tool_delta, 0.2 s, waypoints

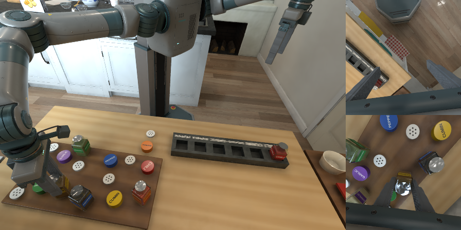R -322 525 240, 0 100 0, 36 0 -93, 43. L 424 275 668, 0 100 0, 65 0 76, 128. Base. Camera 593, 4 68 73, 100 -5 0

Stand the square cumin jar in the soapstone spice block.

R500500434500500498490 L500500500500500500500 B500500500
